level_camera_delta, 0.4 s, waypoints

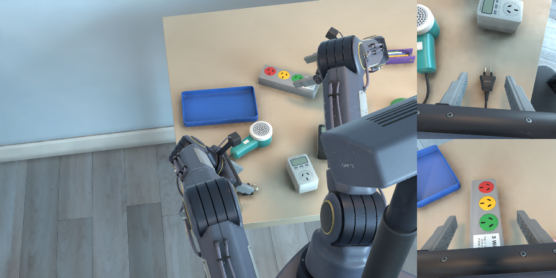R 223 1306 1251, -73 61 30, 39 1 92, 92. L 40 1315 893, 57 79 23, 36 0 -93, 57. Camera 1373, -3 79 61, 100 4 0

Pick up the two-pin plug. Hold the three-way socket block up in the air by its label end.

R497517499501501501497 L502514499495500513495
